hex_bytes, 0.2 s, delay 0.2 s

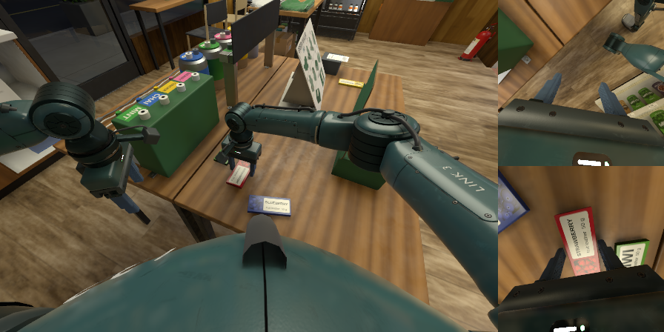R -23 499 402, 0 100 1, -92 -1 38, 62. L -254 362 227, 0 100 0, 23 0 -97, 71. Base. Head 3 50. Camera 515, 0 77 64, 100 0 0

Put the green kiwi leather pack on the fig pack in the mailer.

8008008008008008007E18008008008008008005B1800800800800800
